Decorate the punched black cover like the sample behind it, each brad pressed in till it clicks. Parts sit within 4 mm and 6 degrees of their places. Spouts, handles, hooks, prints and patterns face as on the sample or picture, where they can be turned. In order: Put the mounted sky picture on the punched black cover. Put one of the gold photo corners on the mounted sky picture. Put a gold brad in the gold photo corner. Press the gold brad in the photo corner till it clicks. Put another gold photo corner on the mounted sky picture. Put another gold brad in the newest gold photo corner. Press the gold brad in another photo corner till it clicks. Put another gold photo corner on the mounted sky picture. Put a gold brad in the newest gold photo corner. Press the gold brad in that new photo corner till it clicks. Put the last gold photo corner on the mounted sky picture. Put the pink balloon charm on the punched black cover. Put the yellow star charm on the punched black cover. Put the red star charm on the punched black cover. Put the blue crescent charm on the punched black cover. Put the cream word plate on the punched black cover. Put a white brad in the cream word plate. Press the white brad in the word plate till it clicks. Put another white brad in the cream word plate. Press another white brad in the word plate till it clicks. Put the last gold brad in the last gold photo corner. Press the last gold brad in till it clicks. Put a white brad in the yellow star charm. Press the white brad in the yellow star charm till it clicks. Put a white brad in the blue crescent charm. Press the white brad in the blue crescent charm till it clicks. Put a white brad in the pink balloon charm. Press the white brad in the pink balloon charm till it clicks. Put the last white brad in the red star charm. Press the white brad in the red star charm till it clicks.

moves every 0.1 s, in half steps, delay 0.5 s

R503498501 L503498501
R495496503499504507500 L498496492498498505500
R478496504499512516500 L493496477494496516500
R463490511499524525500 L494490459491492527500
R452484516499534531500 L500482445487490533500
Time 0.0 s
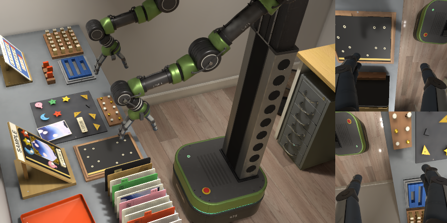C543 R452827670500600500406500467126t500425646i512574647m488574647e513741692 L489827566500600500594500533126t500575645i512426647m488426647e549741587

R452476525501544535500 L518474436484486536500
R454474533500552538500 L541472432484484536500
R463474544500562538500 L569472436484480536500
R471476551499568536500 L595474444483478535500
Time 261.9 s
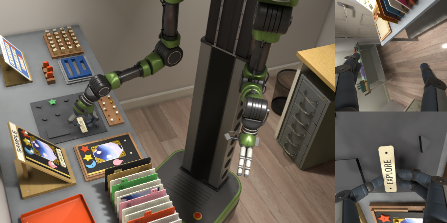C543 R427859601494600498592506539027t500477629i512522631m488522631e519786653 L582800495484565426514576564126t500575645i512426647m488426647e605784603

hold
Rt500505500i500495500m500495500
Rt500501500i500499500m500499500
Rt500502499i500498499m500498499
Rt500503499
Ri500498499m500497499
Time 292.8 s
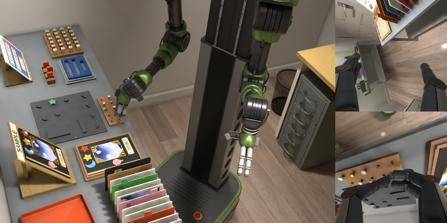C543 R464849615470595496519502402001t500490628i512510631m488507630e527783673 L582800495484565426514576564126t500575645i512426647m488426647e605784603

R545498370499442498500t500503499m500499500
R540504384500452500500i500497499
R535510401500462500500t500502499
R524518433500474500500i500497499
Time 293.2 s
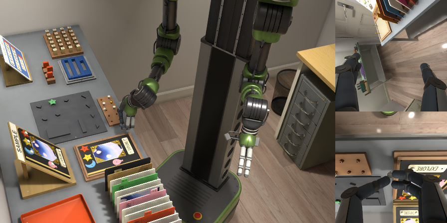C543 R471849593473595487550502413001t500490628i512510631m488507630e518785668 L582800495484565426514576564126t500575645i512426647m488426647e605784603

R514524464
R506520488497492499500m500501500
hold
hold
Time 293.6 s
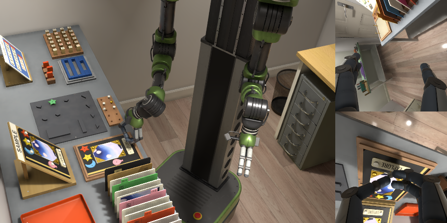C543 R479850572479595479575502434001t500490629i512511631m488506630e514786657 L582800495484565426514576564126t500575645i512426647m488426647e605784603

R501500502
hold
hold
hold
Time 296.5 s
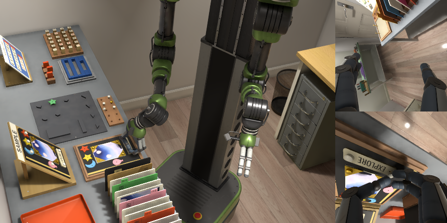C543 R482855563482595476583502444001t500490629i512511631m488507630e513787652 L582800495484565426514576564126t500575645i512426647m488426647e605784603

hold
Rt500501500i500498499
Rt500500501i500499500
Rt500498500i500502500m500502500
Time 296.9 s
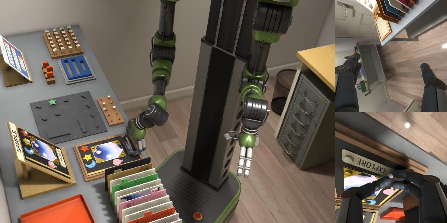C543 R482856563482595476583502444001t500490629i512511631m488507630e513787651 L582800495484565426514576564126t500575645i512426647m488426647e605784603

Rt500497500i500503500m500503500
Rt500496500i500504500m500506501
hold
Rt500497500
Ri500500499m500502500
R501496502505500497500
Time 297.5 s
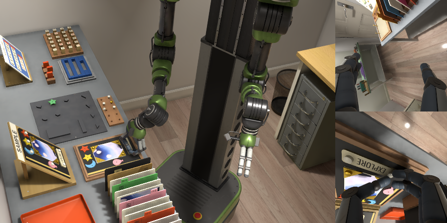C543 R482856563482595476583502444003t500490629i512511631m488508630e513787651 L582800495484565426514576564126t500575645i512426647m488426647e605784603

R500492500512500492500
R502490499520500486500
R503488496525502482500
R511492495529502477500
R517496494531502476500
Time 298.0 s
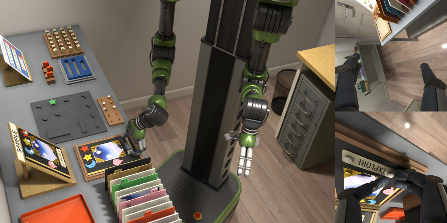C543 R482856563482595476583502444011t500485629i512514631m488513631e513787651 L582800495484565426514576564126t500575645i512426647m488426647e605784603

R520500495525500479500
R514504498518500487500
R507510501
R502516504
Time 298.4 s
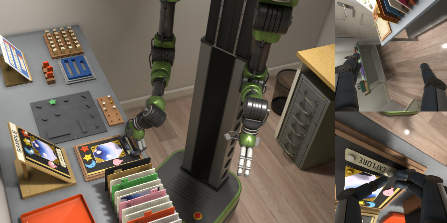C543 R482855563488598484583501444012t500485629i512514630m488514630e513787647 L582800495484565426514576564126t500575645i512426647m488426647e605784603

R498522505
R497528508t500500501
R497534508t500499503
R499536507t500497505
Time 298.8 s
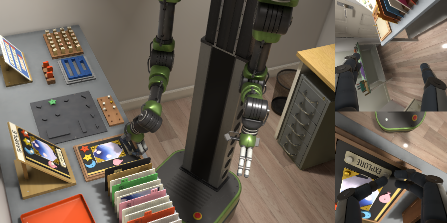C543 R485855562499600499583500444012t500485629i512514630m488514630e511786638 L582800495484565426514576564126t500575645i512426647m488426647e605784603

R500534504t500495507
Rt500492509
Rt500490511
R505528502t500488512
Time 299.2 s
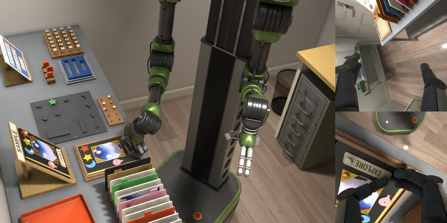C543 R484857563499600500583501444009t500487626i512514630m488514630e511786636 L582800495483565426514576564126t500575645i512426647m488426647e605784603

Rt500487513
Rt500485514
Rt500484515
Rt500484515
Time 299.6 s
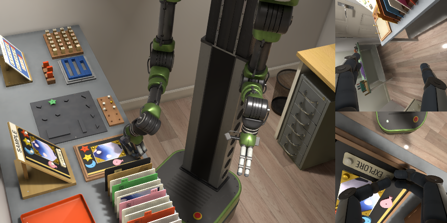C543 R484858563499600500582501443005t500491622i512514630m488514630e511786636 L582800495483565426514576563126t500575645i512426647m488426647e605784603

R502530504t500484514
R504522503t500484513
R504512503t500484513
R504498500t500484512
R503488501t500484510
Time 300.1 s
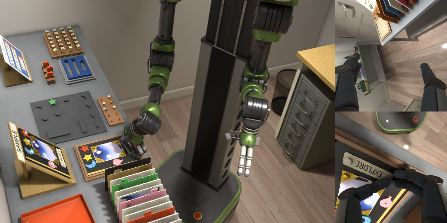C543 R484857563499600500582501443007t500490624i512514630m488514630e511786636 L583800495483565426514576563126t500575645i512426647m488426647e605784603

R500480504499500498500
R495474513497504499500
R491474527496518500500t500497501
R488478539492536502500t500508494
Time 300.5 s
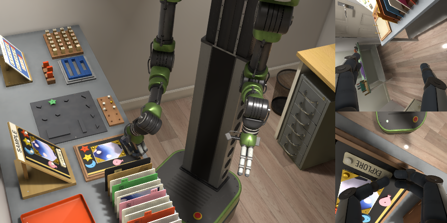C543 R485856563499600500582501443009t500488628i512514630m488514630e511786636 L583800495483565426514576563126t500575645i512426647m488426647e605784603

R486484553481556507500t500511493
R484488561471570509500t500509494
R481490567463580511500
R481490567460584510500
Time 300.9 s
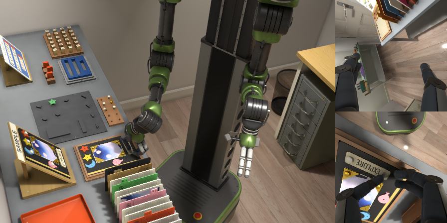C543 R485854563500600500582501443022t500474637i512514630m488514630e511786637 L582800494484565426514576564126t500575645i512426647m488426647e605785602

R481492567461588507500
R482492564464590504500
R483494561469592499500
R484496559473594495500
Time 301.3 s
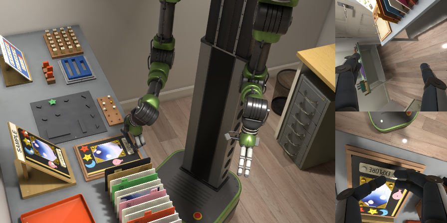C543 R482851570496600492565497424013t500483631i512514630m488514630e512787645 L582800495483565426514576564126t500575645i512426647m488426647e605784603

R483496557476594491500
R483498557477596489500
R482498555481596487500
R484498554483596484500
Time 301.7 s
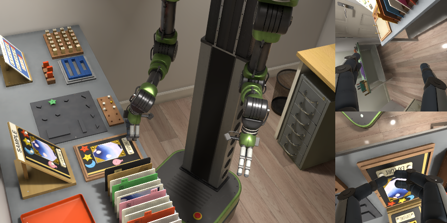C543 R479849580484596476523480405012t500485630i512514630m488514630e516786659 L582800495483565426514576564126t500575645i512426647m488426647e605784603

R483498552487596482500
R482500551488594479500
R482500551491594477500
R482502551493594477500
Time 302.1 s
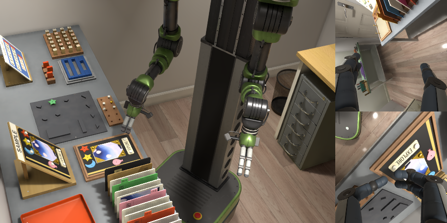C543 R476848589473592473472466410012t500485630i512514630m488514630e521785667 L582800495483565426514576564126t500575645i512426647m488426647e605784603

R482502551495594476500
R481502549497594475500
R481502549501594473500
R480502547502594472500
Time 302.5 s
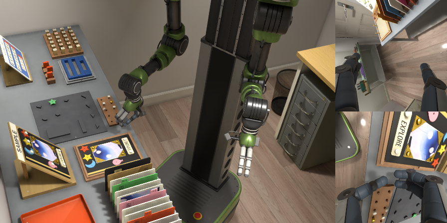C543 R473848597470593481428464441012t500485630i512514630m488514630e526784668 L582800495483565426514576564126t500575645i512426647m488426647e605784603

R480504547506594471500
R481506549510592469500
R481508549512590465500
R479508550514590464500
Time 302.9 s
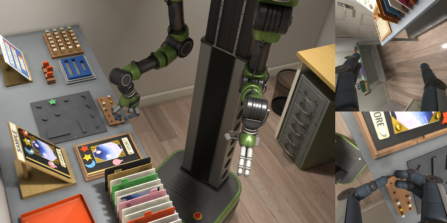C543 R470849606475597492404475488012t500485630i512514630m488514630e531784665 L582800495483565426514576564126t500575645i512426647m488426647e605784603

R478508551515590466500
R478506551514590469500
R477504555510592475500
R479502559507594483500
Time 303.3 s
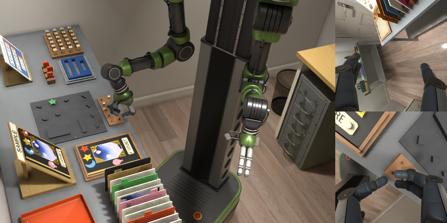C543 R467849614491600504408490539012t500485630i512514630m488514630e531784659 L582800495483565426514576564126t500575645i512426647m488426647e605784603

R480502565504596489500
R481500567503598492500
R478500570502596495500
R476504571500594496500
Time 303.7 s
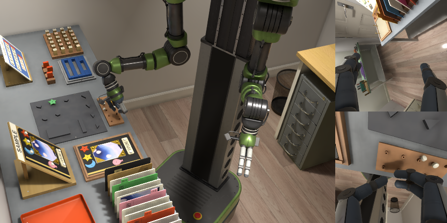C543 R464851622514598510438501578012t500485630i512514630m488514630e527785653 L582800495483565426514576564126t500575645i512426647m488426647e605784603

R479514563500582496500
R485524552500568496500
R491530533501544497500
R497532517500524500500
